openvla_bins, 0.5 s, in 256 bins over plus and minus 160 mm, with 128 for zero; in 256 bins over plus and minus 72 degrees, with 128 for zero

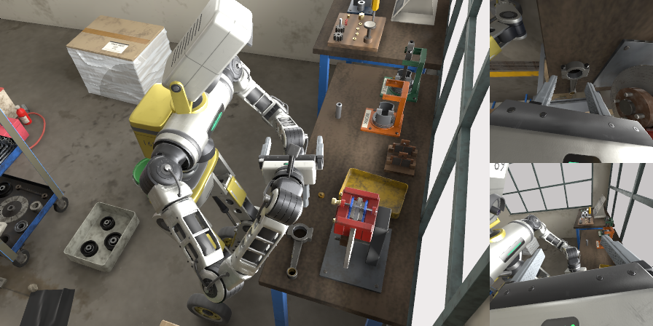R 114 -48 992, 18 -64 74, 97 -1 -24, 110. L 163 122 1338, 8 95 30, 86 8 -50, 55. Base. Camera 1989, -10 -64 -76

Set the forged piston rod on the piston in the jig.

128 128 128 128 128 128 255 131 182 97 127 102 133 126 128 128 128
